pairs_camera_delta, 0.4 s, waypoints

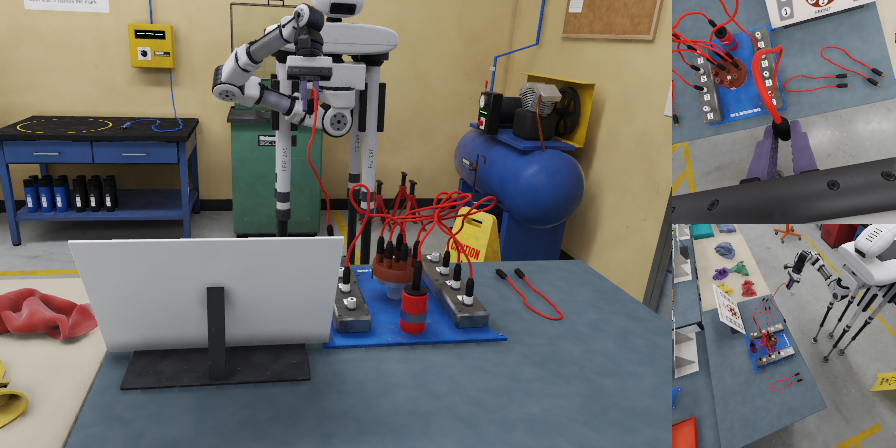R -64 -293 1347, 3 100 -8, -99 2 -15, 15. Base. Camera 605, 4 -94 -33

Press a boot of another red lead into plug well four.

position x=-90 y=+59 z=-38 rotation rx=-3.9 ry=+7.1 rz=+2.6 grip=-15 | base forward=+0 left=+0 turn_left=+0.0
